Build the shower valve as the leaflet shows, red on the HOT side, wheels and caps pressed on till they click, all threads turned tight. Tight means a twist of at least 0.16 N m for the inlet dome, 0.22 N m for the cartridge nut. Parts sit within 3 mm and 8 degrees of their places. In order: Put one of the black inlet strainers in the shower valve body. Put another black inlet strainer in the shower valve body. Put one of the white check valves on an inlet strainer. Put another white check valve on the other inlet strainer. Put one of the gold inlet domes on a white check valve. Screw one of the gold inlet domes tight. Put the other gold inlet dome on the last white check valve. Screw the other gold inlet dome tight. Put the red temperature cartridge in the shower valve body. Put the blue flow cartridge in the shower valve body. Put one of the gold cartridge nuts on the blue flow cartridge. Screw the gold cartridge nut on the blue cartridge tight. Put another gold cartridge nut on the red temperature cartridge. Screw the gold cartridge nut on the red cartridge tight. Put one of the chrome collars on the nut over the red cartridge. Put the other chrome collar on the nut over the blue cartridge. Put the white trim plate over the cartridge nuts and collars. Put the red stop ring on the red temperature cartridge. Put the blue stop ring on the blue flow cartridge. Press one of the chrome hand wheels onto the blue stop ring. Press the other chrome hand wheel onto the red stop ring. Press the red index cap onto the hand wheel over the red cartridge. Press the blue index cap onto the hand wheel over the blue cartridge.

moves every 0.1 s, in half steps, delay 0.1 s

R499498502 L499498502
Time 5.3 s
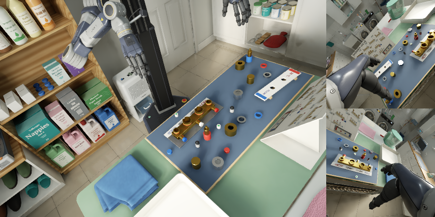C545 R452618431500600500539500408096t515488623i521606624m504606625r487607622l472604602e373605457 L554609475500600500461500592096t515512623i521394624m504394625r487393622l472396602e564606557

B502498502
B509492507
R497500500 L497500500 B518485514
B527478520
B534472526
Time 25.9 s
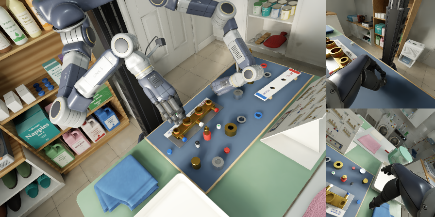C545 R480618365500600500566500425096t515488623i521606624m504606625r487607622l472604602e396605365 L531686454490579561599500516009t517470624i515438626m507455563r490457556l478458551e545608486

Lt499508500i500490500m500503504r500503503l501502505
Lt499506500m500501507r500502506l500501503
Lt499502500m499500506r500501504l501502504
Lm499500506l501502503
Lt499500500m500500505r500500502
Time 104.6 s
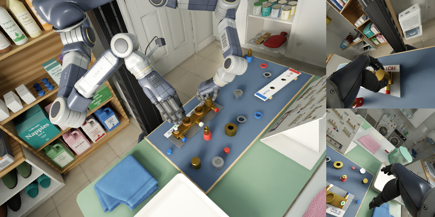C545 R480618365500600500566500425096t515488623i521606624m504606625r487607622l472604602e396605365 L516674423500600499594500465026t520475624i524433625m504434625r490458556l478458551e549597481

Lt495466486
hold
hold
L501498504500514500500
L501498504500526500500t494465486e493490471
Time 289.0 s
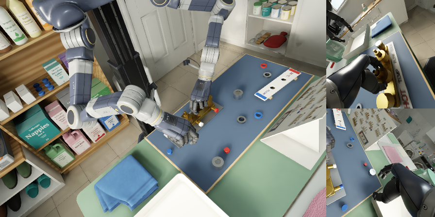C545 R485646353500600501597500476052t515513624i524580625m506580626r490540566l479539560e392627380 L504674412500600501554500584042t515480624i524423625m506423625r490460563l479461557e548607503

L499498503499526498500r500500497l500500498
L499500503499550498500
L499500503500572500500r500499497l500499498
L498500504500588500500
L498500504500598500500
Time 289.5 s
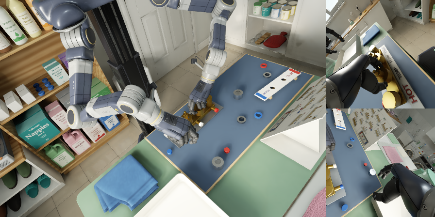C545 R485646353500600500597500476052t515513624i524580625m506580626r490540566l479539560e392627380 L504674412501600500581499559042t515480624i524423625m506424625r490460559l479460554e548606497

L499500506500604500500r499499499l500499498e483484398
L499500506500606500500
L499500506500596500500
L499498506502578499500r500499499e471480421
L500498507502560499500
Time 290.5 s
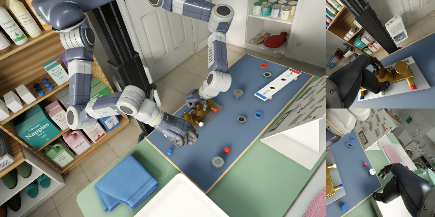C545 R485646353500600501597500476052t515513624i524580625m506580626r490540566l479539560e392626380 L503674411499600500580500439041t522481624i524424625m504426625r490457556l478458551e539601463

hold
L503500508501510497500t492462487i498519496m502516495
L503500508501520497500
L502500506501522497500e489490481
hold
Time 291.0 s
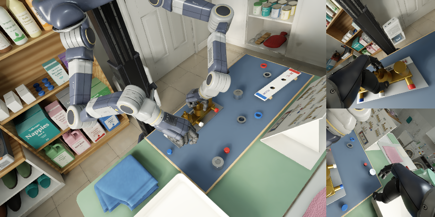C545 R485646353500600501597500476052t515513624i524580625m506580626r490540566l479539560e392626380 L504673412500600500576500435040t519481624i524426625m505424625r490457556l478458551e538601462

Lt493463486i498516496
hold
hold
L498500501498518501500t492463487m501518494
L498500501498530501500
L496500501499524498500
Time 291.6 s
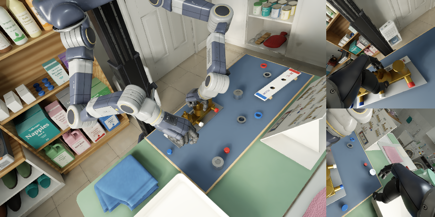C545 R485646353500600500597500476052t515513624i524580625m506580626r490540566l479539560e392626380 L504674412500600501569501428040t519481624i524426625m505424625r490457556l478458551e537600460

Lt490463487
hold
hold
Lt495481496i499507499m501510498
Lt501500500i500499500m500501500
L494500499497502499500t500502500i500498500m500499500
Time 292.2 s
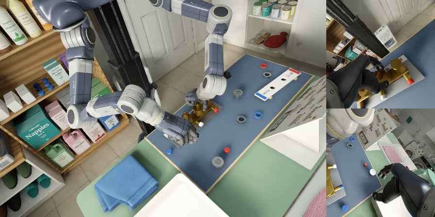C545 R485646353500600500597500476052t515513624i524580625m506580626r490540566l479539560e392626380 L504674413500600501563500422039t520480624i525428625m506424625r490457556l478458551e535599458

Lt498502500i500497500m500497500
Lt498502500i500497500m500496500
L498500501500498500500t497506500i499495500m500494500r500501502l500501501
Lt496505500i499494500m500497500r500503503l501502505
Lt495503500i499497500m501500500r500502506l500501503
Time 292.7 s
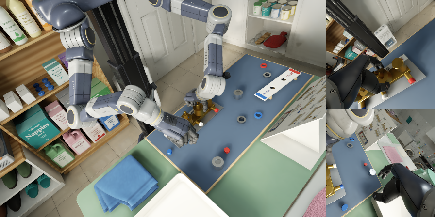C545 R485646353500600501597500476052t515513624i524580625m506580626r490540566l479539560e392626380 L503674412500600500562500422050t520486625i525423625m506419625r490458556l478458551e535599458

L501500502499500498500t497499500r500501504l501502505
Ll501501504
L499496503m500501500r500500502
L499480503500498500500r500500502l500500502
L503460505500492500500r500500502l500500502e514480507
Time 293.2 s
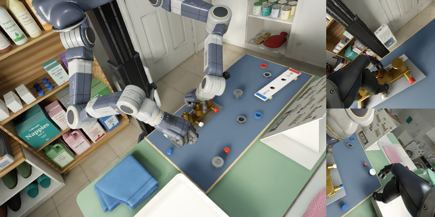C545 R485646353500600501597500476052t515513624i524580625m506580626r490540566l479539560e392626380 L504673412500600500562500422053t516487625i524419625m507419625r490460562l479461558e535599458

L514446510500476500500r500500502e530474528
L529440519500462500500r500500502e542480552
L554452534500450500500e549486573
L573472545500444500500r500500501e549492595
L585492552501442502500e539504602
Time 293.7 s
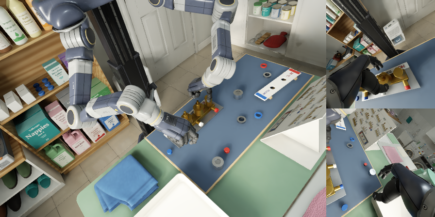C545 R485646353500600501597500476052t515513624i524580625m506580626r490540566l479539560e392626380 L510661415501600500581499442052t516487625i524419625m506420625r490460565l479461560e545594469

L589504551500442500500e527512602
L588512552500440500500e519512600
L587516551500440500500e510510594
L587518551500440500500e501514588
L588518552500440500500e497512582
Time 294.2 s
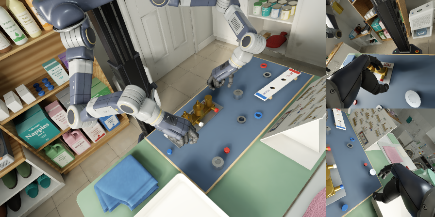C545 R485646353500600501597500476052t515513624i524580625m506580626r490540566l479539560e392626380 L535662429500600500600500494052t516487625i524419625m506420625r490460566l479461560e552596497

L588518552500442500500e491510576
L587516551500442500500e488510565
L587516551499440498500e487510559
L587518551501440497500e483510554
L587518551502440499500e484510542
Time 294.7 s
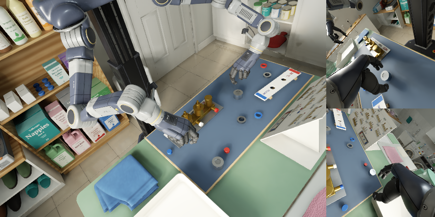C545 R485646353500600501597500476052t515513624i524580625m506580626r490540566l479539560e392627380 L559667443500600500587500549052t516487625i524419625m506420625r490460566l479461560e550599518

L587516551500440500500e486510536
L587516551499442498500e487510531
L585518549499442498500e487510523
L583520548502442499500e490510514
L576522546502444499500e492510510
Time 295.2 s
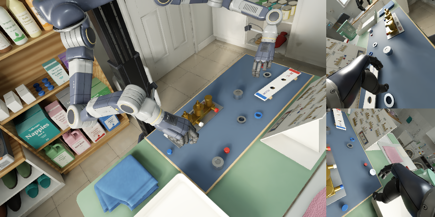C545 R485646353500600500597500476052t515513624i524580625m506580626r490540566l479539560e392626380 L584672456499600500546500589052t516487625i524419625m506420625r490460566l479461560e545602528

L555524533499456498500e493512504
L532524519499470498500
L513514508501486497500
hold
hold
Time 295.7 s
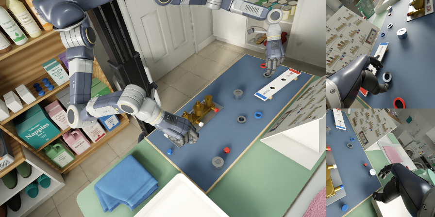C545 R485646353500600500597500476052t515513624i524580625m506580626r490540566l479539560e392626380 L597678464499600500513500599052t516487625i524419625m506420625r490460566l479461560e543605530

hold
L498498501500500500500
L497500499t499497500i500503500m500503500
L496506498t500492499i500504500m500504499r500500499l500500499
L495514496t500498500i500502500m500502500r500500501l501500500
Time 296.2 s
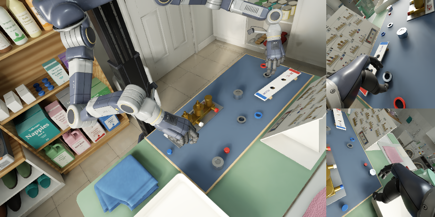C545 R485646353500600500597500476052t515513624i524580625m506580626r490540566l479539560e392626380 L597679464500600500513500599050t515486625i524421625m506421625r490460566l479461560e543605530

L495526496t500491499i500505500m500505499r500500499l500500499
L494532499t500502500i500499500m500499500r500500501l501500500
L496528501i500499500
L497518499
L497510499
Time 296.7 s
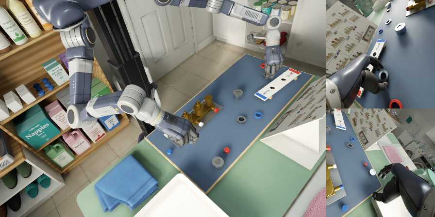C545 R485646353500600500597500476052t515513624i524580625m506580626r490540566l479539560e392626380 L597686463500600500513500599045t515483624i524422625m506422625r490460566l479461559e543608527

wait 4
L497498499
hold
hold
Lt500495500i500505500m500504500
hold
Li500505500m500504500
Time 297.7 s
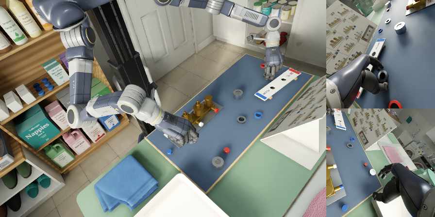C545 R485646353500600500597500476052t515513624i524580625m506580626r490540566l479539560e392626380 L597687463500600500513500599042t515482624i524424625m506424625r490460566l479461559e542609526

L496498501t500496500i500505500m500504500
L496498501500498500500i500505500m500504500
Lt500497500i500505500m500504500
Lt500501500i499500500m500504500
Lt499500500i500501500m500499500
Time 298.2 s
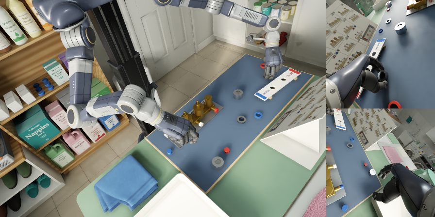C545 R485646353500600500597500476052t515513624i524580625m506580626r490540566l479539560e392626380 L597687463499600500512500599034t515478624i524430626m506429625r490460566l479461559e542609527

Lt500493499i500504499m500501499r500500499
L498496501499498498500t501485497i500507498m500504498r500500497l500500497
L498490501t502482496i499509498m500508498
L494480499r500500497
L478470488t502486497r500500497l500500498e502482521
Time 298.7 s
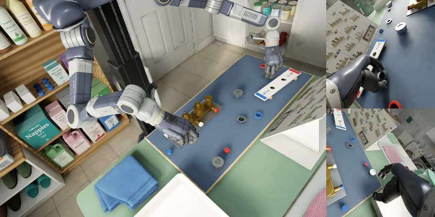C545 R485646353500600500597500476052t515513624i524580625m506580626r490540566l479539560e392626380 L597686463500600500511500599031t515476624i524431625m507430625r490460564l479461557e542609528

L457468478t501489498i499506499m499505499r500500497l501500498
L435468467r500500497l501499498
L418468456r500500497l500499498
L410470452500502500500t502488497i499507498l500500498e494486523
L410472452t502486497i499508498m500506498r500499498l500500498e501480516
